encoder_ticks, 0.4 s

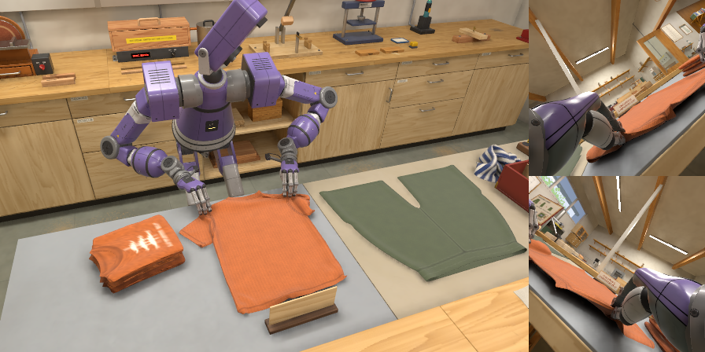R joints 6 39 -24 138 -40 -29 61, 408 -110 827, 67 22 -71, 67 23 70, 0, tips 13 44 123, 22 50 126, 3 50 127, -12 47 122. L joints 12 73 -36 136 -66 -42 112, 408 190 826, 67 -22 -71, -68 21 -71, 0, tips 16 -39 125, 22 -51 126, 4 -48 126, -12 -47 122. Torso joints 362. Base. Camera 1444 -284 1721, -76 28 -58, 33 94 2
2113,2496,1776,3622,1593,1722,2739,0,13,44,123,22,50,126,3,50,127,-12,47,122,2190,2876,1634,3595,1300,1565,3324,0,16,-39,125,22,-51,126,4,-48,126,-12,-47,122,362,0,0,2048

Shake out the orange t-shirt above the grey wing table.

2114,2498,1775,3623,1596,1719,2738,0,19,74,106,19,32,116,5,41,120,-13,51,122,2188,2882,1636,3598,1301,1562,3325,0,20,-74,106,18,-31,115,5,-41,120,-13,-51,122,362,0,0,2048
